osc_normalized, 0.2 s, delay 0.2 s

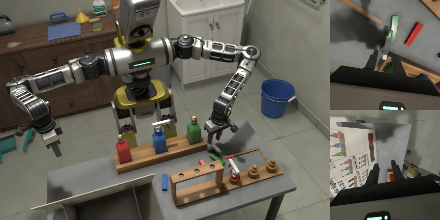R 370 -411 282, 0 1 -100, -97 -24 0, 34. L 363 246 85, -3 -11 -99, 25 -96 10, 38. Base. Camera 1187 -176 1101, -72 18 -67, 29 95 -6

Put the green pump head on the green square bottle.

[0.000, 0.000, 0.000, 0.000, 0.000, 0.000, 0.38, -0.001, 0.000, -0.050, 0.005, -0.024, -0.014, 0.30, 0.000, 0.000, 0.000]
